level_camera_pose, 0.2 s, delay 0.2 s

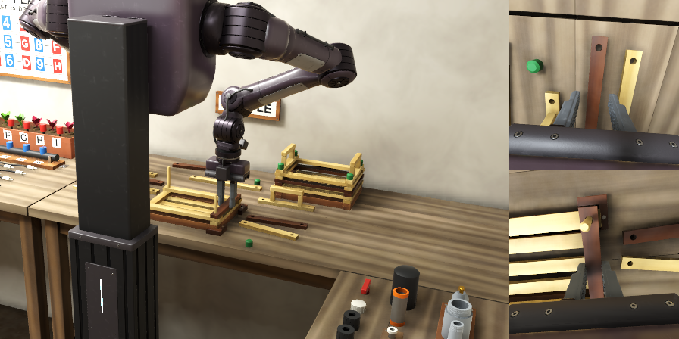R -51 681 1661, 0 100 0, 94 0 -35, 21. L -403 693 1970, 0 100 0, 37 0 93, 41. Base. Camera 1535, 1 33 94, 100 -4 0
R487670665500600500594500465021 L399673742500600500537500593041 B500500500

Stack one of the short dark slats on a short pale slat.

R487670665500600500594500466040 L399673743
